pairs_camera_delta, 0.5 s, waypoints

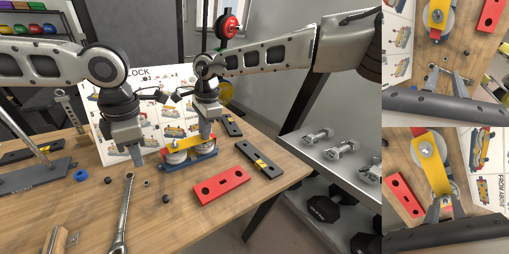R 43 20 460, 0 81 58, -32 -55 77, 26. L -131 71 340, 0 81 59, 43 53 -73, 30. Base. Head 0 36. Camera 378, 0 -81 -58

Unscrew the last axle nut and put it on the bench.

R: position x=+0 y=+0 z=+0 rotation rx=+0.1 ry=-24.8 rz=-17.8 grip=-26 | L: position x=+0 y=+0 z=+0 | base forward=+0 left=+0 turn_left=+0.0 | head pan=+0.1 tilt=-0.1
